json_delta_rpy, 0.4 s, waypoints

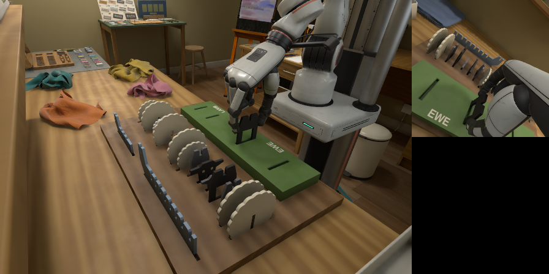R 518 158 104, 0 0 -100, 100 0 0, 38, tips 22 26 176, 22 105 178, 9 64 89, -14 61 79, -31 60 72. Camera 912 583 405, -45 -72 -52, -86 52 3

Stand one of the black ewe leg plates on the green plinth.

{"arm": {"position": {"x": 0.2, "y": -0.4, "z": -2.5}, "thumb": {"thumb_x": -0.1, "thumb_y": -1.3, "thumb_z": 0.0}, "index": {"index_x": -0.1, "index_y": 1.0, "index_z": 0.0}, "middle": {"middle_x": 0.0, "middle_y": 0.0, "middle_z": -0.1}, "ring": {"ring_x": -0.2, "ring_y": 0.4, "ring_z": -0.4}, "little": {"little_x": 0.5, "little_y": 0.0, "little_z": 0.0}}}
